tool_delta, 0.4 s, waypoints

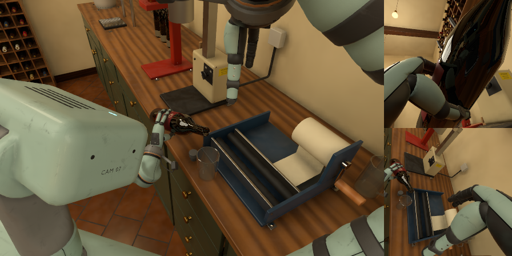R 62 169 298, 0 100 0, 29 0 96, 81, tips 13 -10 103, 18 89 104, 3 90 105. L -75 564 675, 47 16 87, 22 93 -29, 65, tips 14 -2 105, 16 -83 106, 3 -78 105. Camera 646, 0 66 75, 100 1 0

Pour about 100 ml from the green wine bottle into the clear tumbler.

R500499500500500500500 L497503500510500519485t500467495i501510502m501510500
